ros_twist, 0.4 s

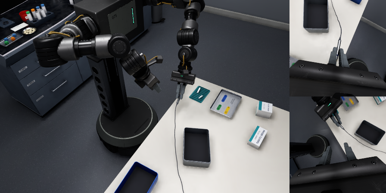R 545 -263 283, 12 45 -89, 97 -26 0, 40. L 598 -134 145, 16 -51 -85, -95 -30 0, 9. Camera 979 -813 966, -46 51 -73, 78 62 -6

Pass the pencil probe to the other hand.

right_twist: {linear: {x: 0.036, y: 0.136, z: -0.004}, angular: {x: -0.01, y: 0.00, z: 0.00}}
right_gripper: {position: 0.037}
left_twist: {linear: {x: -0.012, y: 0.034, z: 0.118}, angular: {x: 0.00, y: -0.01, z: -0.67}}
left_gripper: {position: 0.000}
